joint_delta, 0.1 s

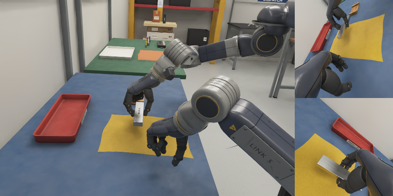R joints 22 70 -78 97 37 -89 65, 529 -39 910, 0 0 -100, 100 2 0, 25, tips 15 26 124, 24 66 126, 6 66 125, -10 42 56, -22 42 51. L joints 65 53 -69 112 70 -83 -15, 439 188 911, 0 -1 -100, -66 75 0, 35, tips 15 -22 124, 24 -72 126, 6 -72 125, -10 -40 66, -21 -39 60. Torso joints 528. Base. Camera 490 661 1279, 2 -91 -41, -100 -4 5

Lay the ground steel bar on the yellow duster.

R442482482467467508539485t502524492i498486496m500489495r500500500l500500500 L500499499501499500500501t500500500i500500500m500500500r500500500l500500500 B500500500
